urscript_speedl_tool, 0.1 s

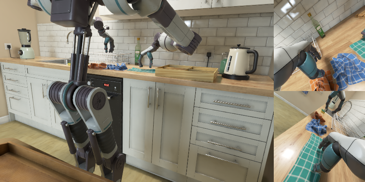R 79 170 1525, 0 100 0, -85 1 53, 70, tips 21 13 153, 30 103 155, 6 103 154. L -254 57 1651, -1 100 -1, -47 -1 -88, 46, tips 21 -25 153, 30 -91 154, 6 -91 154. Base. Camera 1128, 1 25 97, 100 -3 0

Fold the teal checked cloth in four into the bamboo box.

speedl(in_tool([0.000, 0.010, 0.009, -0.07, -0.01, -0.18]), a=5) # right
rq_move(105) # right
set_thumb([0.000, 0.000, 0.000]) # right
set_index([0.000, 0.000, 0.000]) # right
set_middle([0.000, 0.000, 0.000]) # right
speedl(in_tool([-0.027, 0.020, -0.004, 0.05, -0.01, -0.01]), a=5) # left
rq_move(157) # left
set_thumb([0.000, 0.000, 0.000]) # left
set_index([0.000, 0.000, 0.000]) # left
set_middle([0.000, 0.000, 0.000]) # left
set_base([0.000, 0.000, 0.00])
